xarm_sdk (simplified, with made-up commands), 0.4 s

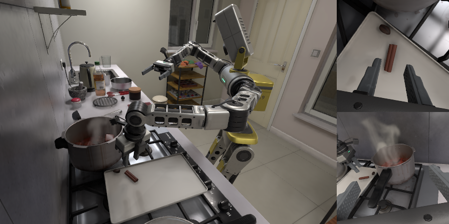R 501 77 331, 53 80 -27, 84 -55 0, 110. L 506 499 131, 17 -13 -98, -60 -80 0, 37. Base. Camera 354 988 582, 5 -89 -45, -99 -8 6
right.set_servo_cartesian([501.2, 76.9, 330.9, 179.0, -74.1, 57.8])
right.set_gripper_position(850)
left.set_servo_cartesian([506.1, 499.3, 131.5, 179.9, -12.5, -37.1])
left.set_gripper_position(288)
base.move(0.0, 0.0, 0.0)

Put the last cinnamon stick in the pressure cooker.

right.set_servo_cartesian([501.0, 76.7, 331.0, 179.1, -74.1, 57.7])
left.set_servo_cartesian([503.0, 502.3, 123.5, 179.9, -12.4, -37.0])
